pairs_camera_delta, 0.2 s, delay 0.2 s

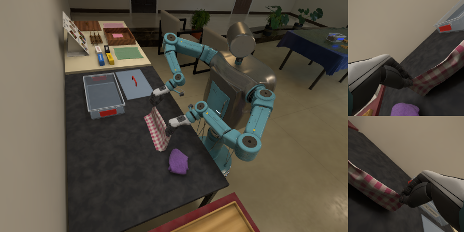R -125 -72 1109, -40 74 54, -83 -4 -56, 0, tips 15 38 124, 21 49 125, 4 47 124. L -27 94 952, -41 73 55, 83 4 56, 0, tips 15 -39 126, 21 -51 126, 6 -49 126. Base. Camera 850, 12 -71 -69

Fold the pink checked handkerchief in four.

R: position x=+40 y=+18 z=+44 rotation rx=-0.9 ry=-1.8 rz=+1.7 grip=+1 thumb thumb_x=+4 thumb_y=+25 thumb_z=-11 index index_x=-2 index_y=-18 index_z=-9 middle middle_x=+1 middle_y=-6 middle_z=-3 | L: position x=+40 y=+19 z=+45 rotation rx=-0.9 ry=-1.7 rz=+1.0 thumb thumb_x=+3 thumb_y=-31 thumb_z=-14 index index_x=-2 index_y=+19 index_z=-9 middle middle_x=-1 middle_y=+10 middle_z=-6 | base forward=+0 left=+0 turn_left=+0.0
